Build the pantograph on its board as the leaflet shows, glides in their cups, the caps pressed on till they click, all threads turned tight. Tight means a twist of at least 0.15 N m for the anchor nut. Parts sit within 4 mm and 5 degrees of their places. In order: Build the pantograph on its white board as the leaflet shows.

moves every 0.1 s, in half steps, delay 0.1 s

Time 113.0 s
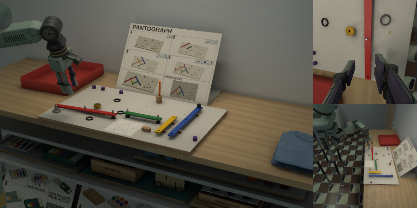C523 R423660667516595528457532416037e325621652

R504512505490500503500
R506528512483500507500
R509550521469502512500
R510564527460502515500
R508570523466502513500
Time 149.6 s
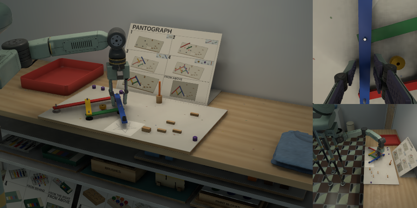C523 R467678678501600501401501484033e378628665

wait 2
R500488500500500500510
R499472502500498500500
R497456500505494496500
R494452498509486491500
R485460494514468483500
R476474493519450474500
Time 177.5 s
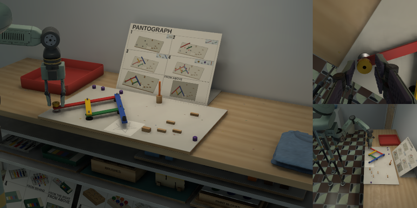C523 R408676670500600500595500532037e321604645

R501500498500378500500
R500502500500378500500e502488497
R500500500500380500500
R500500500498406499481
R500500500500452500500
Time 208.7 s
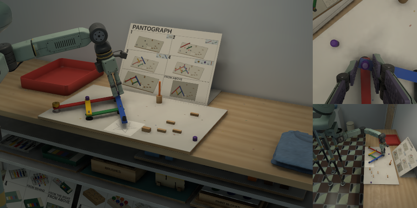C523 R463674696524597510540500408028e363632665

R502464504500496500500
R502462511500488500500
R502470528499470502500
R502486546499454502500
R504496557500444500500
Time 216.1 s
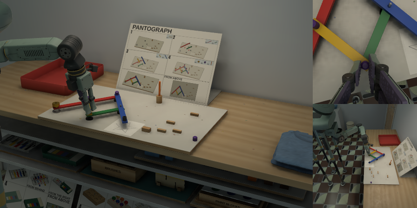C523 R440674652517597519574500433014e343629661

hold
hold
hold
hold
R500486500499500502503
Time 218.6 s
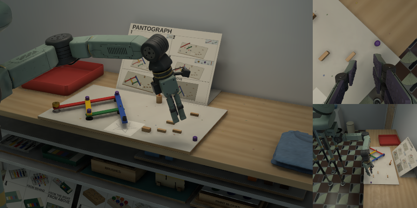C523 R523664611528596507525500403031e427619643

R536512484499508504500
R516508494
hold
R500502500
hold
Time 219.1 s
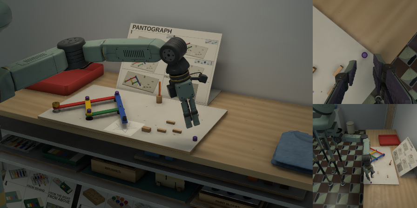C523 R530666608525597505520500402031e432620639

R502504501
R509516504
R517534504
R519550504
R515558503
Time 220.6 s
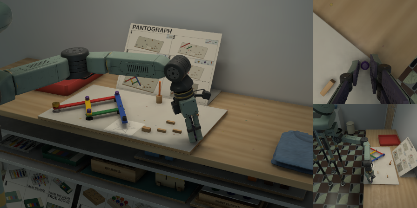C523 R534681609525597505520500402015e434628638

hold
hold
hold
hold
hold
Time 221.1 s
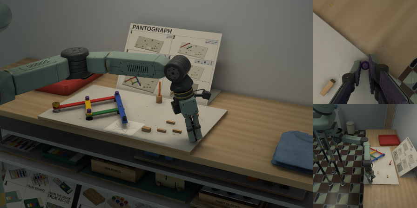C523 R534681609525597505520500402014e434628638

R500486500
R499470502
R491450509501500498500
R479440519501500496500
R458440539503498492500
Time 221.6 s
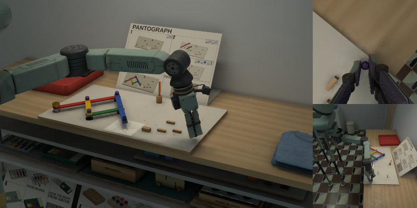C523 R533674610526596506520500402014e432624640

R436448555504498491500
R419470572506498492500
R406486583509498494500
R404498586508496499500e399500556
R400500588508496503500e396506549
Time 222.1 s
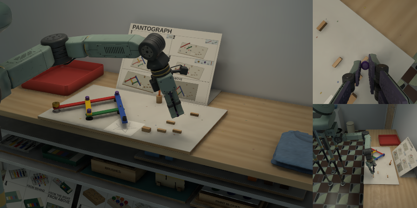C523 R514665627534593512522505403014e408620656

R401502587505496506500
R400502588505498506500
R401502587504498508500
R401502587500498507500
R405502582494498508500
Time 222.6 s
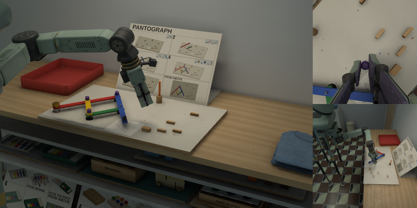C523 R488665649530594517524510404014e381621664

R410504578487498508500
R431516559485500507500
R449528544485500504500
R473532525
R489528509494500501500
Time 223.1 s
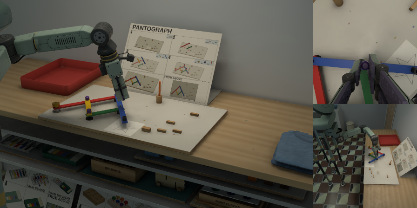C523 R469669665525597507525501403014e364626665

R499516502
R499506502500500500500
hold
R500500500
hold
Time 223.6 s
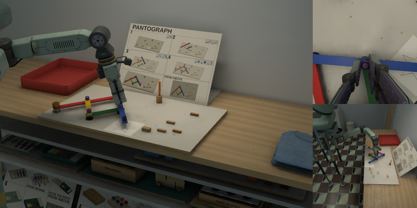C523 R468671666525597506524500403014e364627665

R501502498
R501504498
R500508500
R500510500
R498512499
R498512499
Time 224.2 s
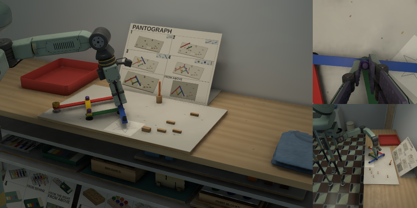C523 R468673666525597506524500403014e364628665

R500512500
R500510500
R500514500
R500518500
hold
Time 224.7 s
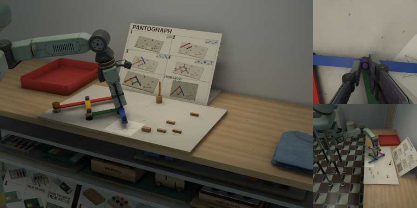C523 R468675666526596507524500403014e363629665

R500516500
R500502500
hold
hold
hold
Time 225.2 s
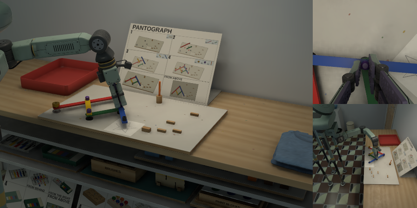C523 R468675666525597506524500403014e363629665

R500502500500500500500
hold
R500502500500500500514
hold
hold
hold
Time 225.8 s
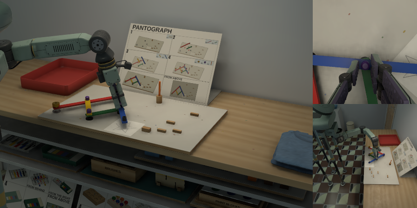C523 R468675666525597506524500403028e363629665

hold
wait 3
R500486500500500500497
R502470501500500500497
R508450506502498501500
R520436514503492500500
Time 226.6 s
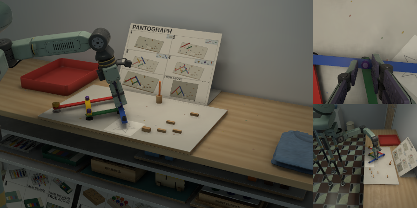C523 R468671666525597507525500403025e364626665

R545428530504482498500
R569430544505472496500
R593446562503464495500
R605464570503460492500
R602484568503462492500
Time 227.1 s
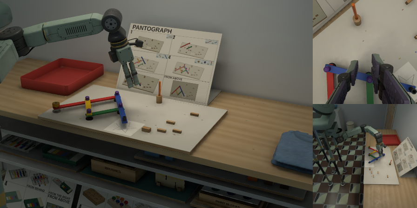C523 R485654677525596514545502411025e384615663

R592496561502464494500
R566502545502474494500
R539502528503484495500
R517500514502492497500
hold
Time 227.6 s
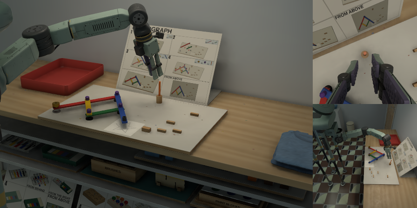C523 R502653689525595521565500424025e401614658

hold
hold
hold
R507502505
R512504511
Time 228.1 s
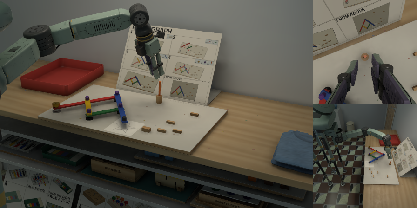C523 R503653689525594521565500424025e401614658

R517516514
R520532514
R513548509
R507556505
R502550501
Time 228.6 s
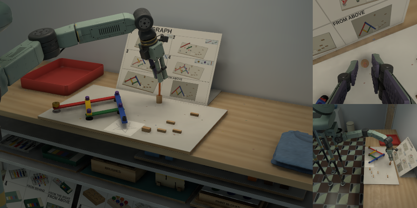C523 R506661692525595521565500424025e405619657

R500536500
R500520500
hold
hold
R498500499500500500475
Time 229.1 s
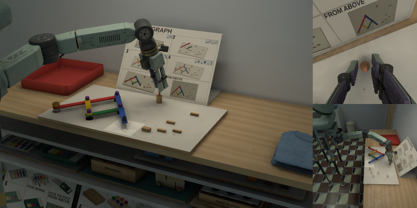C523 R507667692525594521565500424025e404621658

hold
R500500500
hold
hold
hold
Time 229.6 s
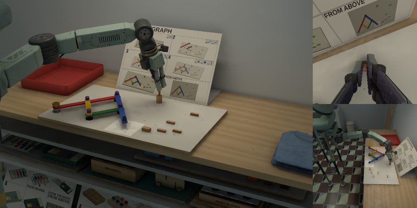C523 R506667692525594521565500424007e404621658

hold
hold
hold
hold
R500486500
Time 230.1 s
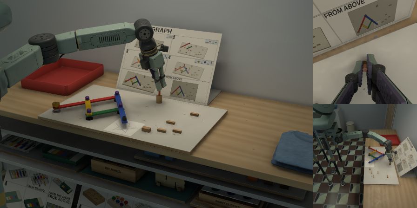C523 R506667692525594521565500424006e404621658

R500470500
R500450500
R498438496
R492436484503502500500
R481444464
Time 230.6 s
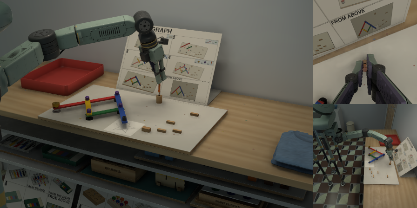C523 R506656692525594521565500424006e404615657

R465462438501506498500e450486516
R450480415501508498500e433496521
R440496395500510500500
R434500386499510502500
R433500381498512503500
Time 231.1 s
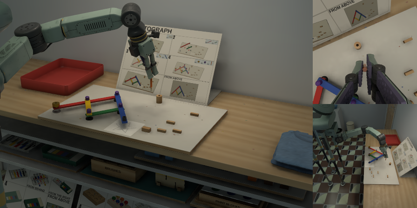C523 R495650671528593522560501420006e387612661

R431502380496512502500
R433502381496512502500
R437504391496510502500
R451516414496508502500e477510505
R464530437497506500500
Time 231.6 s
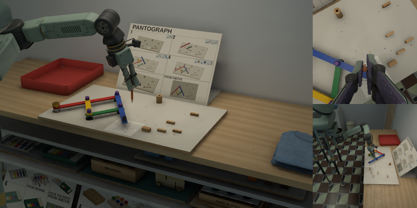C523 R478650642530593519552501415006e376611663

R481534464
R492528484
R499516494
hold
R500500500
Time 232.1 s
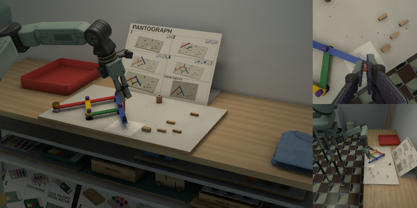C523 R474656635530594517550500414006e375614663

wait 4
R500502500
R500506500
R500510500
R500510500
R500510500
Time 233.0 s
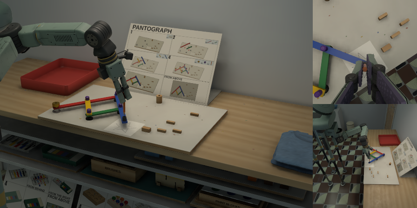C523 R474658635530594517550500414006e375614663

R500512500
R500512500
R500512500
R500512500
R500512500
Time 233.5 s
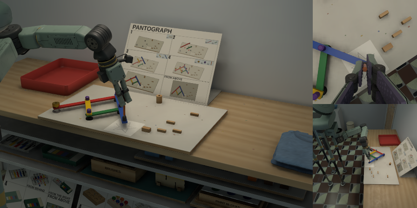C523 R474661635530594517550500414006e375616664

R500510500
R500510500
R500512500
R500512500
R500512500
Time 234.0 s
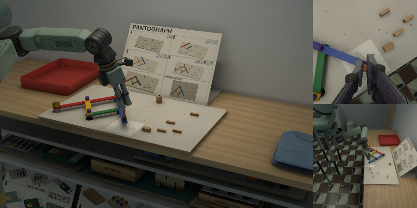C523 R474664635530594517550500414006e375617664

R500512500
R500512500
R500510500
R500510500
R500508500
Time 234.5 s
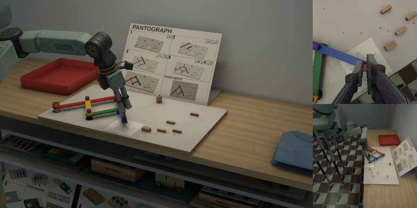C523 R474667635530594517550500414006e375619664

hold
R500502500
hold
hold
R500500500500500500514
hold
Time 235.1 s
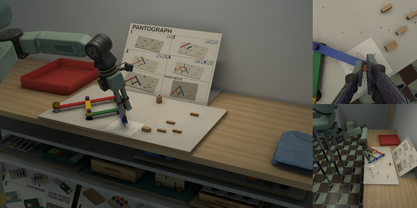C523 R474668635530594517550500414006e375619664

hold
hold
hold
hold
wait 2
R500486500500500500540
